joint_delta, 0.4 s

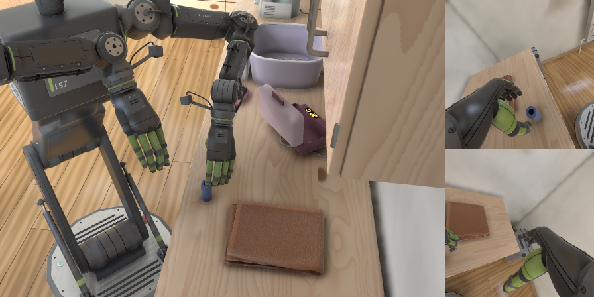R joints 121 15 -101 112 -100 80 -82, 428 20 328, 0 0 -100, 100 0 0, 96, tips 15 -12 123, 21 106 124, 4 106 125, -13 107 122, -28 104 102. L joints 38 71 -57 125 65 -47 21, 385 207 109, -10 -15 -98, -84 55 0, 62, tips 15 -8 124, 21 -85 126, 4 -85 125, -12 -86 122, -28 -88 109. Torso joints 442. Camera 1118 -301 991, -59 45 -67, 60 80 0

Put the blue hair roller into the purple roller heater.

L476491490491468521505501t500500500i500501500m500500500r500500500l500500500
